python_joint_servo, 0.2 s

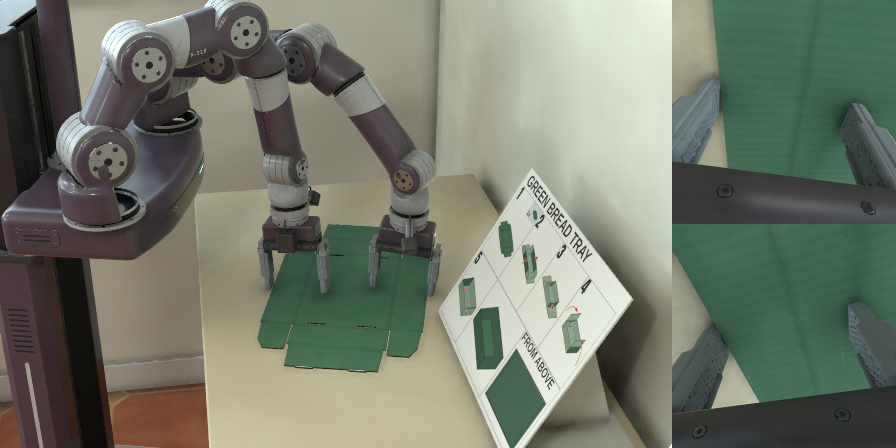R joints -36 30 39 101 148 -11 -17, 337 -13 17, 7 -7 -100, 99 -10 8, 94. L joints -22 69 0 69 -2 46 108, 526 10 17, -6 5 -100, -99 10 7, 94. Torso joints 717. Base. Camera 635 -1638 980, -12 88 -46, 99 13 -1
right.servo_j([-0.634, 0.530, 0.682, 1.756, 2.589, -0.183, -0.289])
right.gripper.move(0.094)
left.servo_j([-0.381, 1.208, 0.008, 1.198, -0.039, 0.807, 1.881])
left.gripper.move(0.094)
torso.move(0.717)
base.move(0.000, 0.000, 0.000)

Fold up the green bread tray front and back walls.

right.servo_j([-0.636, 0.518, 0.704, 1.737, 2.561, -0.187, -0.260])
left.servo_j([-0.381, 1.210, 0.008, 1.198, -0.034, 0.821, 1.873])
